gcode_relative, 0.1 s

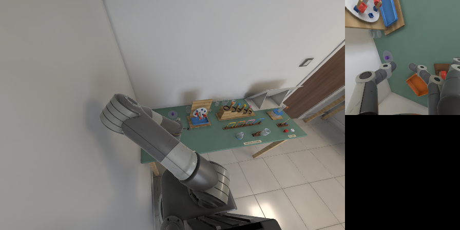R 534 27 163, 55 -18 -81, -76 29 -58, 32, tips 0 -29 176, 30 123 158, 0 27 178, -30 124 157. Base. Camera 14 146 998, 61 -9 -79, -14 -99 0

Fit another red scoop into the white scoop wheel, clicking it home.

G91 G1 X-17.2 Y18.4 Z-10.5 A-1.1 B4.8 C3.5 S32.2
